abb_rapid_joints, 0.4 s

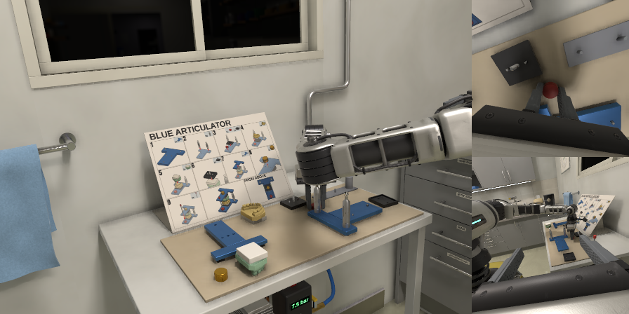R joints 22 26 8 124 -69 89 -37, 342 -116 270, 0 99 -15, 100 1 6, 110. L joints 68 52 -74 89 -103 88 11, 482 292 21, 0 0 -100, -42 -91 0, 29. Torso joints 441. Base. Camera -372 860 474, 90 -34 -28, -38 -92 -8
T_ROB_R: MoveAbsJ [21.7,25.6,8.0,124.3,-69.0,89.1,-37.0], vmax, fine, tool0;
T_ROB_R: g_MoveTo 110.0;
T_ROB_L: MoveAbsJ [67.9,51.7,-74.0,88.8,-103.3,88.2,10.6], vmax, fine, tool0;
T_ROB_L: g_MoveTo 28.6;
Set_torso [440.6];
Set_base [0.0,0.0,0.0];

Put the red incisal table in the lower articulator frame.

T_ROB_L: MoveAbsJ [70.7,52.2,-72.6,90.2,-101.5,92.0,11.1], vmax, fine, tool0;
T_ROB_L: g_MoveTo 18.9;
Set_base [-0.2,0.0,0.0];
